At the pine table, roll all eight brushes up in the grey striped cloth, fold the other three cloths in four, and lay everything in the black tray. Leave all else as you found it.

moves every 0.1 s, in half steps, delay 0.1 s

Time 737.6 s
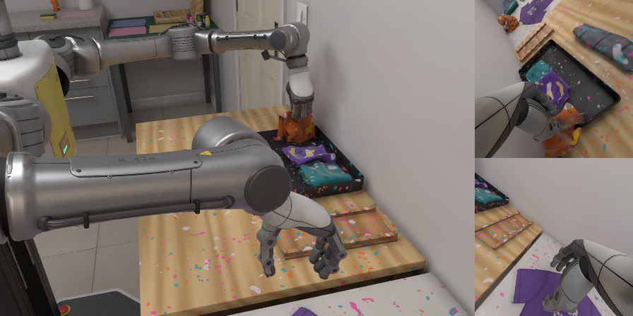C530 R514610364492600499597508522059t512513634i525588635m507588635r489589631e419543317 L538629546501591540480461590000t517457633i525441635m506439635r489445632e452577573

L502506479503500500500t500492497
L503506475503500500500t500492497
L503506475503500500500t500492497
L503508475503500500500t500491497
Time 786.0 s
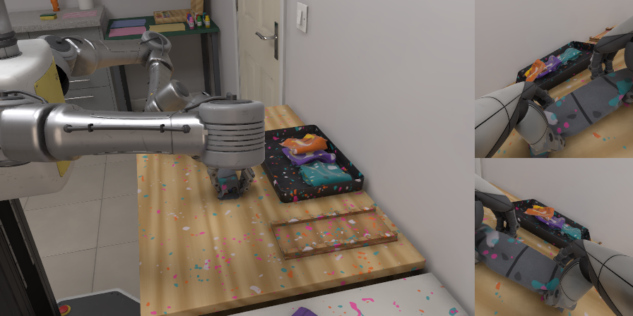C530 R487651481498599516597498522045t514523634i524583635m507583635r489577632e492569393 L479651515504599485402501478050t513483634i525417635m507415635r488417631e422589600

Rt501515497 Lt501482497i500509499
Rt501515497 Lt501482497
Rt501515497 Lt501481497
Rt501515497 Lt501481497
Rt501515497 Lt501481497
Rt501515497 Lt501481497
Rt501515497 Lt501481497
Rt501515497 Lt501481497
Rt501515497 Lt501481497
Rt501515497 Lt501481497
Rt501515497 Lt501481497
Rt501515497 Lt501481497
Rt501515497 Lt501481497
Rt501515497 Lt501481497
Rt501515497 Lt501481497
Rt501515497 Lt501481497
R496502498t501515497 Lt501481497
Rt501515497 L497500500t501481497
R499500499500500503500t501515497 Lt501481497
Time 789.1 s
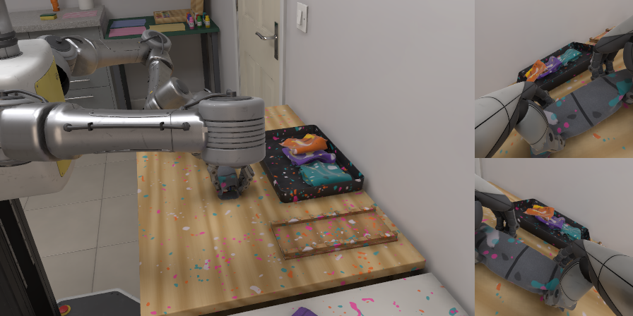C530 R486650481496599515598501522044t514522634i525582636m506582636r489575632e492567393 L479650515504599485402501478050t513483634i525418636m507416636r488417631e422588600

R499494499t501518496 L499494499t501480497
Rt501518496 L499496499500500500500t501480497
Rt501518496i499487498m500493498 Lt502480497
Rt501518496 L499498499t502480497
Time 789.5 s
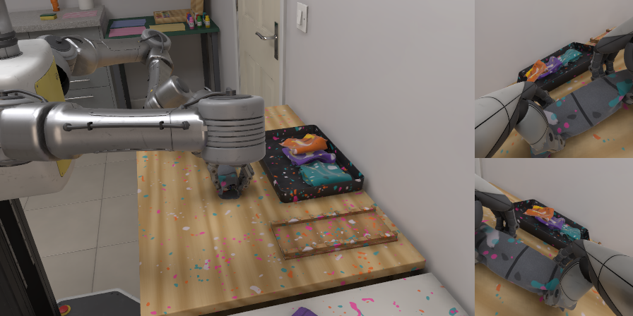C530 R486649481496599515598501522044t514522634i525582636m506582636r489575632e492566392 L479649515503599485402500478050t513483634i525418636m507416636r488417631e422587601

Rt501518496 Lt502480497
Rt501518496 Lt502480497
Rt501518496 Lt502480497
Rt501518496 Lt502480497
Rt501518496 Lt502480497
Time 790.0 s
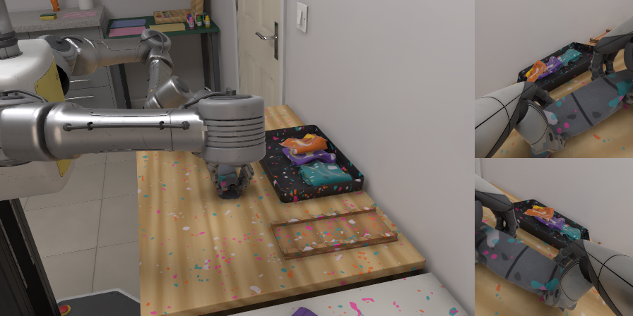C530 R486649481496599515598501522044t514522634i525582636m507582636r489575632e492566392 L479649515503599485402500478050t513483634i525418636m507416635r488417631e422587601

Rt501516497m500494499r500499500 Lt501487498m500507499
Rt501516497 Lt501487498i500508499
Rt501516497 Lt501486497i499509498m500507499
Rt501516497i500489498m500493499r500499500 Lt501484497i499510498m499508499r500502500
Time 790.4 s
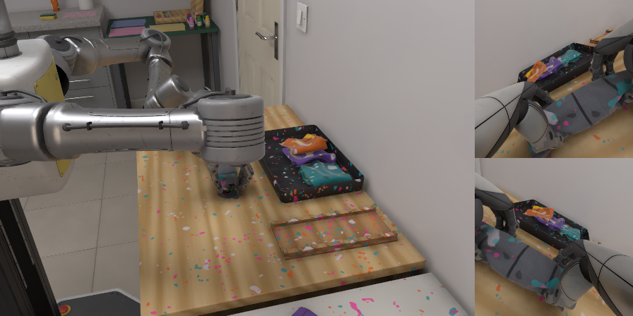C530 R486649481496599515598500522039t514525634i524580636m507581635r489574632e492566392 L479648515503599485402500478041t514477634i525420635m507419635r488418631e422587601

Rt501516496 Lt501484497
Rt501516496 Lt501484497
Rt501517496i499488498 Lt501484497
Rt501516496 Lt501484497
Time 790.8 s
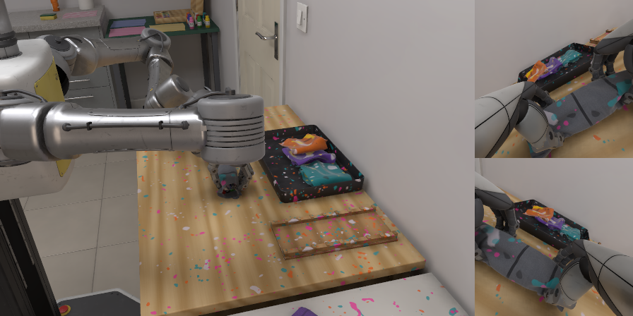C530 R486649481496599515598501522039t514525634i525579636m507581636r489573632e492566392 L479648515503599485402500478041t514477634i525421635m506419636r488419631e422587601

Rt501516496 Lt501484497
Rt501517496r500499500 Lt501484497
Rt501517496m499493498 Lt501484497
Rt501517496 Lt501484497
Rt501517496 Lt501484497
Rt501517496 Lt501484497
Rt501517496 Lt501484497
Rt501517497 Lt501484497
Rt501517497 Lt501484497
Rt501517496 Lt501484497
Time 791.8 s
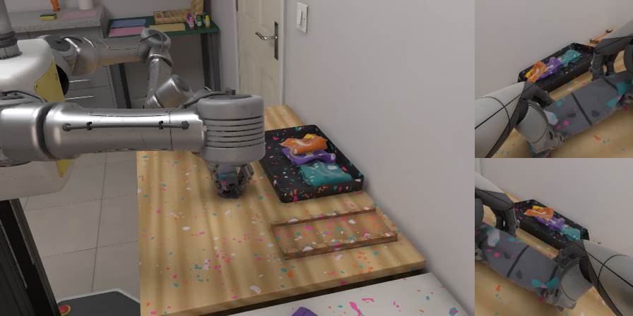C530 R486649481496599515598500522039t514525634i525579636m507580635r489573632e492566392 L479648515503599485402500478041t514477634i525421635m506419636r488419631e422587601

Rt501517496 Lt501484497
Rt501517496m500492499 Lt501484497
Rt501517496 Lt501484497
Rt501517496m500492498 Lt501484497
Rt501517496 Lt501484497
Rt501517496 Lt501484497
Rt501517496 Lt501484497
Rt501517496 Lt501484497
Rt501517496 Lt501484497
Rt501517496 Lt501484497
Rt501517496 Lt501484497
Rt501517496 Lt501484497
Rt501517496 Lt501484497
Rt501517496 Lt501484497
Rt501517496 Lt501484497
Rt501517496 Lt501484497
Rt501517496 Lt501484497
Rt501517496 Lt501484497
Rt501517496 Lt501484497
Rt501517496 Lt501484497
Rt501517496 Lt501484497
Rt501517496 Lt501484497
Rt501517496 Lt501484497
R499500499t501517496 L497504500t501484497
R499498499500500503500t501517496 L497502500t501484497
R499496499t501517496 L500498500500500503500t501484497
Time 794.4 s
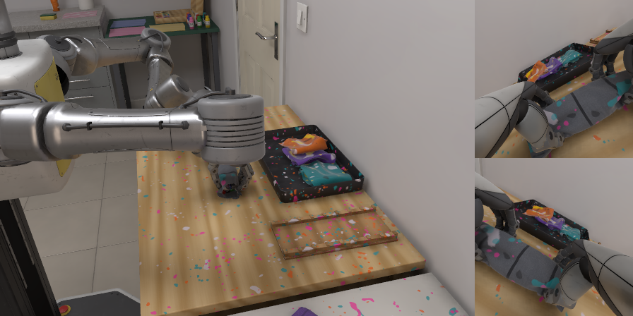C530 R486649481496599515598501522038t514525634i525579636m507580636r489573632e492566392 L479648515503599485402500478041t514477634i525421635m506419636r488419631e422587601

R500492500500500503500t501518496 L500496500t501484497
R501488499498500504500t501512498i499491499m499494499 L500490500500500503500t501484497r500502500
R501486499500500506500t501514497i499490498 L500486500498498504500t501483497
R501484499500500506500t501513497i499491498 L501484499500498506500t501483497
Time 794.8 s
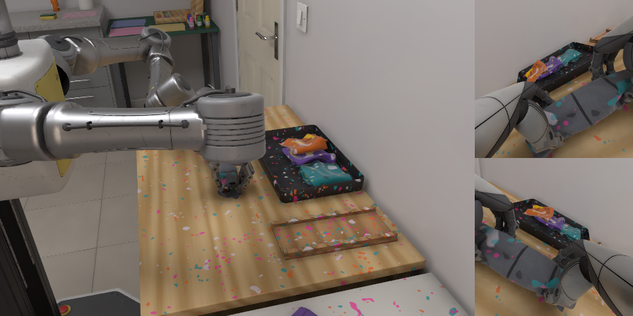C530 R487647481493599514598503522039t514525634i525579636m507580636r489573631e492565392 L479647516501599484402497478040t514477634i525421635m506420636r488419631e422585601

R504484499500500506500t501516497i499490498m500493499r500499500 L504484499500500506500t501483497i499510498m500508498
R504484499500500506500t501513497i499491498m500494498 L504484499500500506500t501483496
R503486500500500506500t501513497 L503484500498500507500t501483496
R504484499498500507500t501513497 L506484500498500507500t501483496r500502500
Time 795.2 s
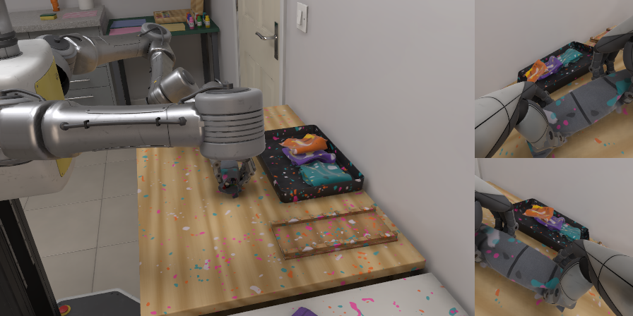C530 R488644481489598514597508522039t514524634i525578636m507580636r489572631e492563390 L480644515497599483403493478040t514477634i525421635m506420636r488419631e423581601

R507482499498500507500t501514498 L508484500498500507500t501483497
R510482499498500507500t501514498 L511480500498500507500t501483497
R513480499498500510500t501514498 L511478500498500507500t501483497e511466495
R516478499498500510500t501514497e497498494 L514478500500500508500t501483496e511468495
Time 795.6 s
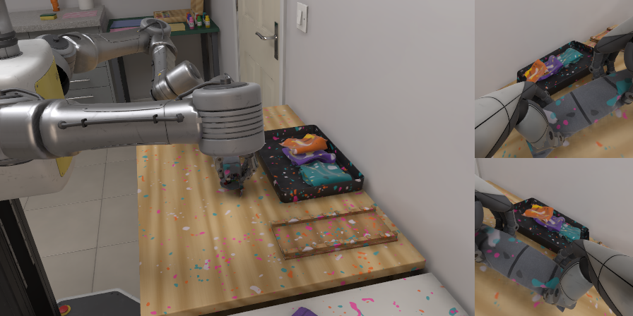C530 R489641482484598512597513521039t514524634i525578635m507579635r489572631e491560389 L482641516491598482403487478040t514477634i525421635m506421636r488419631e424577600

R516478499498500510500t501515497m500494499e497486494 L516478499498500510500t501483496
R514480497500498508500t501515497 L514480500497500508500t501483496
R513482499498498507500t501514497 L511482500498500507500t501483496
R508486500498500504500t501514497 L507486499t501483496
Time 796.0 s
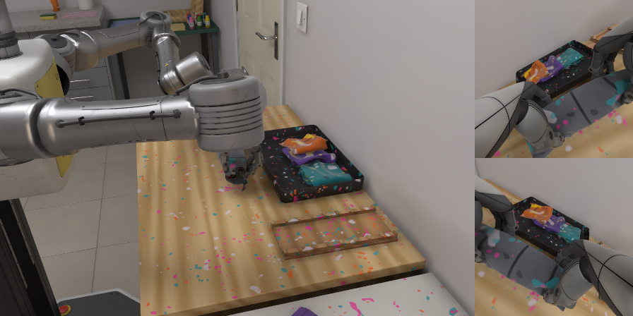C530 R492637482477597511596520522039t514524634i525578635m507579636r489572631e490558388 L485637516485597480404480479040t514477634i525421635m506421636r488419631e426571599

R504490499500500503500t501516496i499490498 L506490500500500503500t501483497
Rt501514497i499492498 L503492500t501483497
Rt501513497 Lt501483497
R499498499500500500500t501515497i499490499 Lt501483496
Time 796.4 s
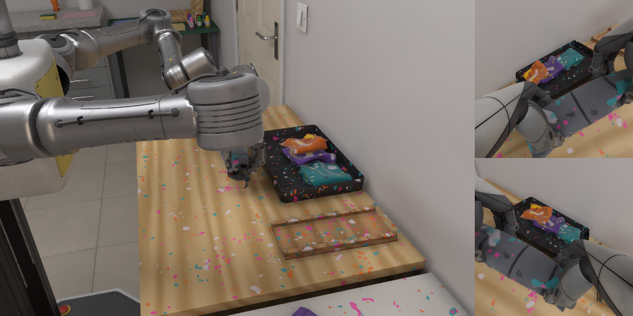C530 R494635482475596510595523522039t514524634i525578635m507579636r489572631e490557387 L486635516482596480405477479040t514477634i524421635m506421636r488419631e427569599

Rt501513498i500491499 Lt501483496
Rt501515497 Lt501483496r500503500
Rt501517496i499489497m499494498 Lt501483496
Rt502519495i499488497m499493498 Lt501483496
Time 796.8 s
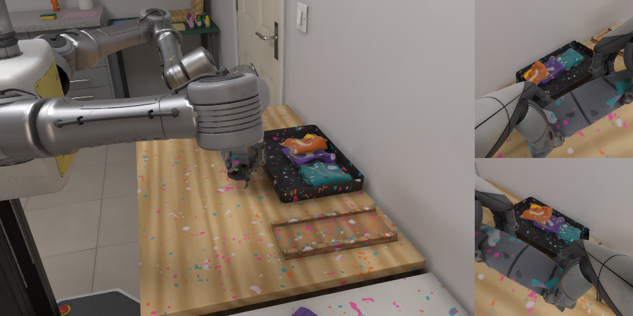C530 R494635482475596510595523521038t514524634i525579636m507579636r489572631e490557387 L486635516482596480405477479040t514477634i524421635m506421636r488420631e427569599

Rt502519495 Lt501483496
Rt501516496i499489498m500494498 Lt501483497r500503499
Rt501513498i499491499m500495499 Lt501483497
Rt501515497i499490498m500494498 Lt501483497
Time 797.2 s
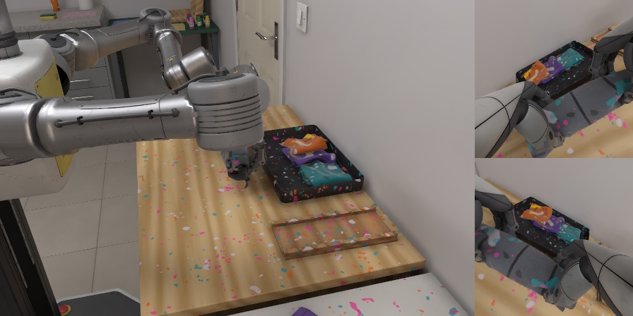C530 R494635482474596510595523521038t514525634i525578635m506579636r489572631e490557387 L486635516482596480405478479040t514477634i524421635m506421636r488420632e427569599

Rt501513498i499491499m500495499 Lt501482496
Rt501514497 Lt501482496
Rt501514497 Lt501488498i500507499m500505498r500502500
Rt501514497 Lt501486497i500508499m500506498
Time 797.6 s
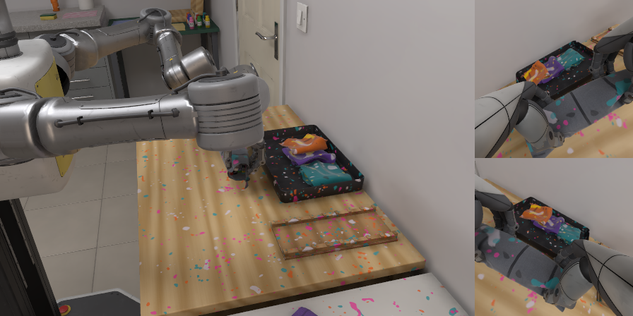C530 R494635482475596510595523521038t514524634i525579636m507579636r489572631e490557387 L486635516482596480405478479040t514477634i524422635m506421636r488420631e427569599

Rt501514497 Lt501484497i500509499
Rt501514497 Lt501482496i499510498m500507498r500503499
Rt501514497 Lt501482496
Rt501514497 Lt501482496
